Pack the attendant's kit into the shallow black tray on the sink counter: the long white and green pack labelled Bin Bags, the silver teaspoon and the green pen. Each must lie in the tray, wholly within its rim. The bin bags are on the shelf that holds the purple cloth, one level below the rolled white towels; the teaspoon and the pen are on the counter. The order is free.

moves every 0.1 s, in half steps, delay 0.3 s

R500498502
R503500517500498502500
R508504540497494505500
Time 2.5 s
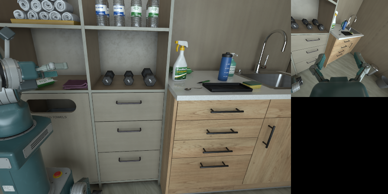C523 R441528363566506575570458442070

R512508568496492511500
R512512590493488515500
R509516604493486515500
R504520609490486516500
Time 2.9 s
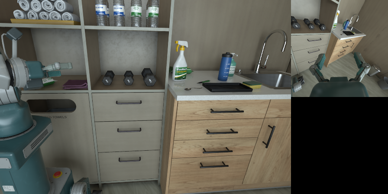C523 R442529369563509577573460445070

R499522610490486518500
R495524609490486516500
R493524609488486516500
R491522609488484518500
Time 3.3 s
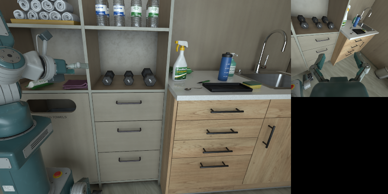C523 R444533391554521582582466455070

R488520608488484518500
R484518607488486518500
R479516608488486520500
R474514605488488520500
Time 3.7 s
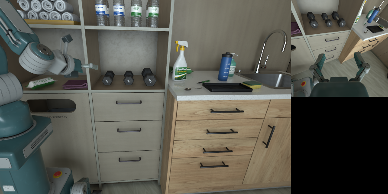C523 R443539414541533585591474467070

R466512605488488518500
R458510602488488516500
R451510598488490516500
R444508592488492516500
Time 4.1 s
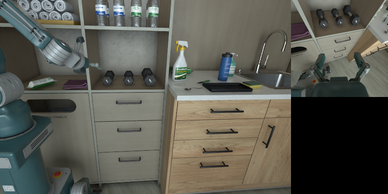C523 R438543438527546585596485478070

R434506588491494514500
R429504583491494512500
R422506578492496511500
R417506574492498511500
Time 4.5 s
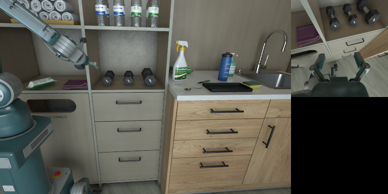C523 R427545459515556582599495485070

R412506569494500509500
R411506563496500507500
R408508556496502507500
R403510553496504507500
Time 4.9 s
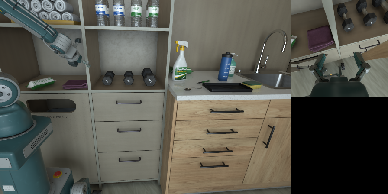C523 R410547476509562578599502487070

R399510550497506505500
R401512545495508505500
R400512540495510503500
R396514535496512501500
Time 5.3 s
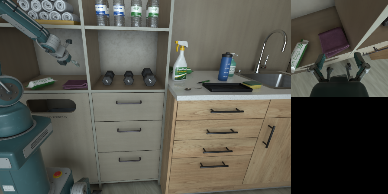C523 R390550488507565576599507484070

R396516529494514501500
R399514526492516498500
R399512522493518496500
R396510519493520494500
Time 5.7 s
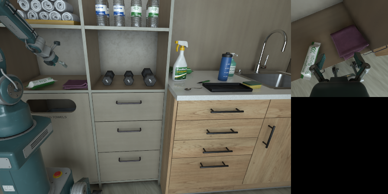C523 R368554496513568572597508476070

R399506514495522495500
R402502510497522495500
R417498507499518496500
R440498502498514498500
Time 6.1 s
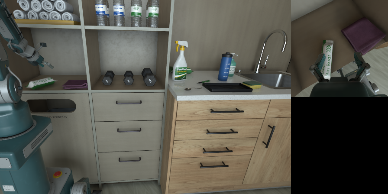C523 R345557501525571566592503462070

R467498499500508500500
hold
R502496500
R502496498
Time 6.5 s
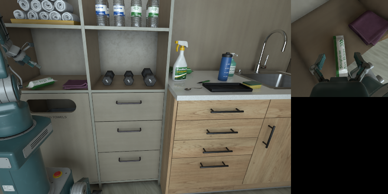C523 R329557502535571560587500450070

hold
R506510499496498501500
R510528502491494504500
R513552505489492506500
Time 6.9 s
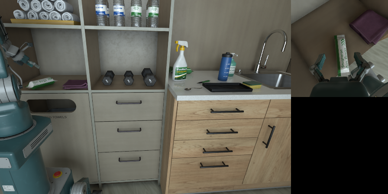C523 R328557502535571561586500450070

R513572505488492508500
R510582502491494506500
R504576499
R503560496
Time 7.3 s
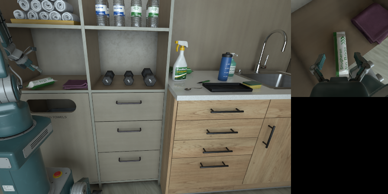C523 R330566503531576557588499453070

R503542496
R500522498
R500506498
hold
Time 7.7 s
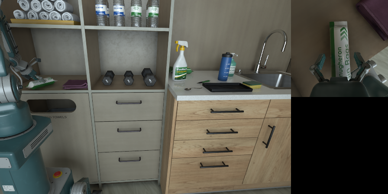C523 R331581503528578555589500455070

R502496498500500500472
hold
hold
hold
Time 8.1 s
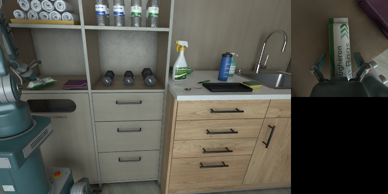C523 R331583503528578555589500455070

hold
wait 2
R514490493502502500500
R530478484502508500500
R551464470502518500500
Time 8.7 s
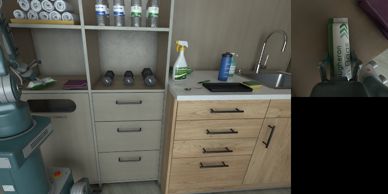C523 R331583503528578555589500455050

R568454457502524500500
R580458449500528498500
R585466444496532497500
R588476441494534499500
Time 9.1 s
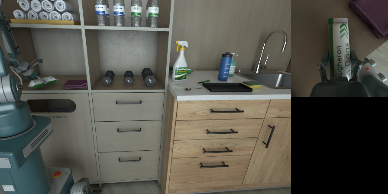C523 R337580500532578554586500449050

R591480437494534499500
R592484440494534499500
R595486444494534499500
R598488451494532499500
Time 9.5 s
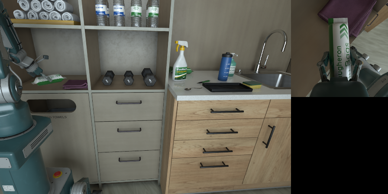C523 R354573489543579544573499431050

R598486459496530499500
R600482472498528500500
R606478483498524498500
R607478496500520498500
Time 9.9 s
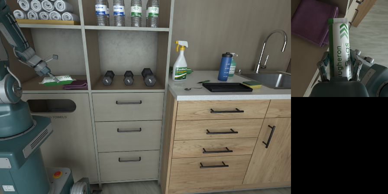C523 R374571477552580529554496416050

R605478504502518498500
R607480508502516498500
R604480512502514498500
R606480510503514496500
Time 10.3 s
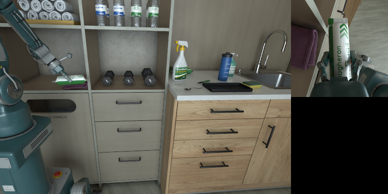C523 R396568474556580519538495408050

R607482508503514496500
R605482506502514498500
R606482502502514498500
R603480497503514496500
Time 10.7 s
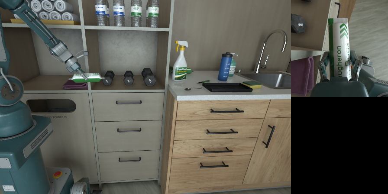C523 R419564476559580514527496404050

R597480494505514497500
R584482491504512499500
R561486490502510498500
R536490495
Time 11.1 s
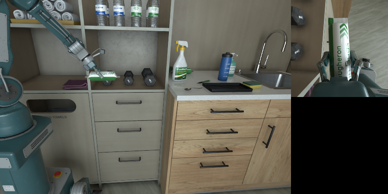C523 R441561476561579509517498402050

hold
R502494498
hold
hold
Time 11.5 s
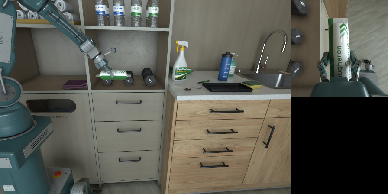C523 R455559474562578506510500401050

B499498500
B497492501
B494484502
B491475502
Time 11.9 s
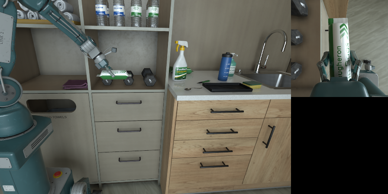C523 R455559474562578506510500401050

B488468503
B485461504
B482455505
R502498498 B480450505
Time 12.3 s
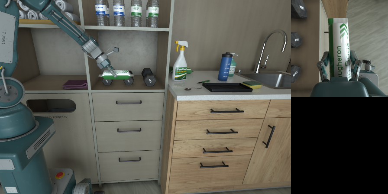C523 R460558473562578506511500401050

B479445505
B478441506
B476438506
B475436506
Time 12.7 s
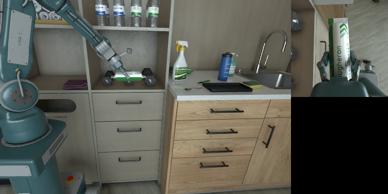C523 R478559467562578507512500401050

B475434506
B475434507
B476435507
B476436506
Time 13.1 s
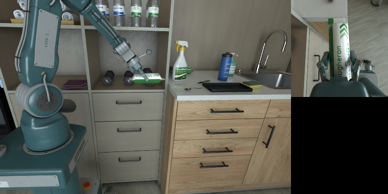C523 R504559459562578508514500401050

B477439506
B477442506
B479446505
B482452504
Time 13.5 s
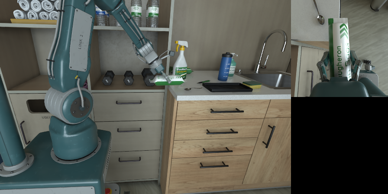C523 R531559452562578510516500401050

B484458504
B486465504
B489472503
B492480502
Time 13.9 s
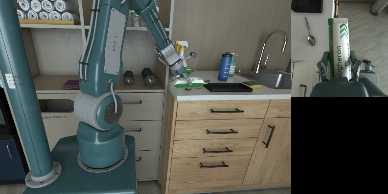C523 R555559446561578511517500402050

B495487501
B498493501
B500490500
B501477500
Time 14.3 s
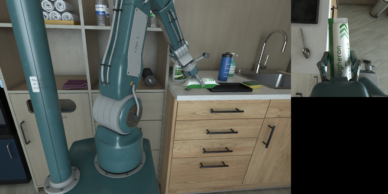C523 R567559443561578511518500402050

B500460500
B500448500
B500445499
B500451499
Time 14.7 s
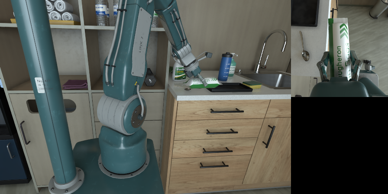C523 R570558443562578511518500402050

B500466500
B500485500
hold
hold
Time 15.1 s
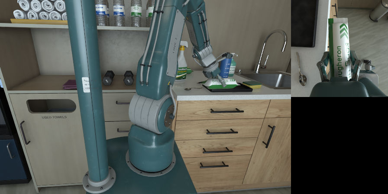C523 R595559445561579511518500402050

hold
hold
hold
hold
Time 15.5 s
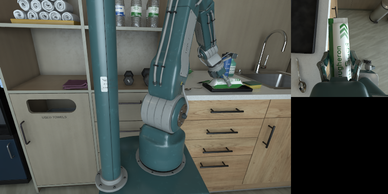C523 R597559445561578511518500402050

hold
hold
hold
R500496502 B500500500
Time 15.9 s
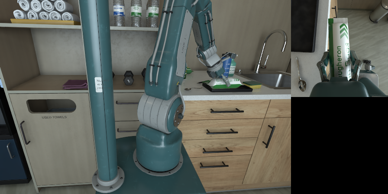C523 R598559445561578511518500402050

R506496518
R517494536500502500500
R526492559
R533492576500504500500
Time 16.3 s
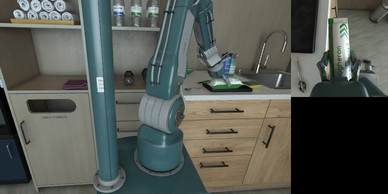C523 R598559445561578511518500402050

R535494585
R537496587500504498500
R538498590
R537500587502502498500
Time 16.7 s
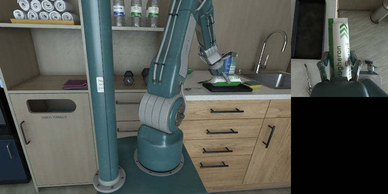C523 R604558457561579510516500401050

R536504581502504498500
R531508574
R523508556
R515506536
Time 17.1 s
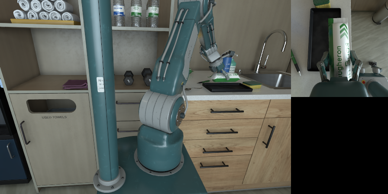C523 R612559477562578508514500401050

R507502516
R501498504500502500500
hold
R496494497
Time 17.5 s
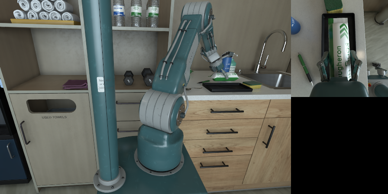C523 R618561490562578508512500401050

hold
hold
R498492498
R497490495
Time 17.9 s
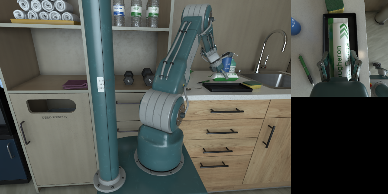C523 R618562491562578507511500401050

hold
hold
R500496500
R513502515
R526510532502502500500
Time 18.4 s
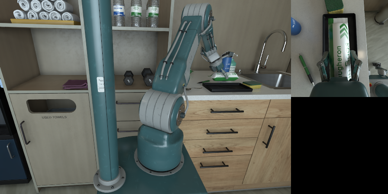C523 R618561490562578507511500401050

R526532532500504500500
R519546525
R510542512
R502526502502500498500
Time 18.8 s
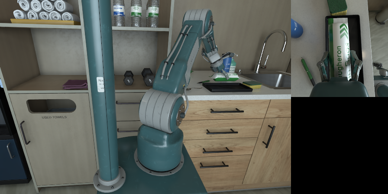C523 R622563495562578507510500401050

R498510498
R496500497500500500512
R498496498500500500500
hold
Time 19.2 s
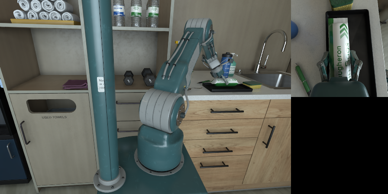C523 R624572498562578506509500400050

hold
R496494497
R496474497
R496450499500498500496
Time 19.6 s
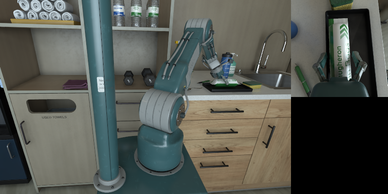C523 R624572498562578506509500400062

R485430511500492498500
R470428524500486498489
R451452541501476496500
R437486554501468496488
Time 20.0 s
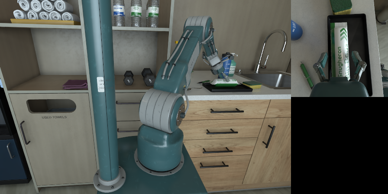C523 R623566498562578507511500401058

R430504561503464496500
R430510561503464495490
R433518557503466495500
R438528550501468496500
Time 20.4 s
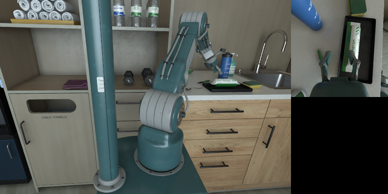C523 R612559508562576519530500405040

R461530531500478498500
R483530513
R495520503502498500500
hold
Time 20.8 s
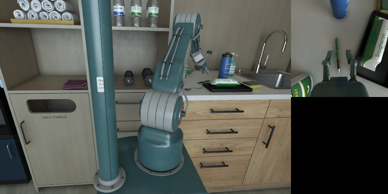C523 R599564520558574535552500414033

hold
hold
hold
hold
R500496498
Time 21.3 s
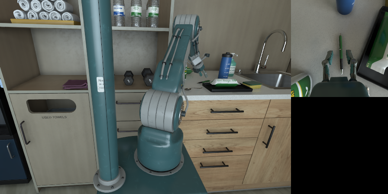C523 R598567521557574536553500415033

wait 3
R505512497
R509526498
R509534498
R505532497
R503526496
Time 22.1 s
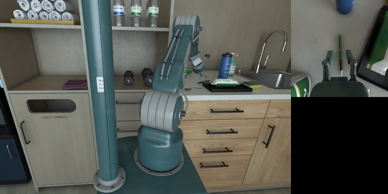C523 R599570521557574536553500415033

R500516498
R498506498
hold
hold
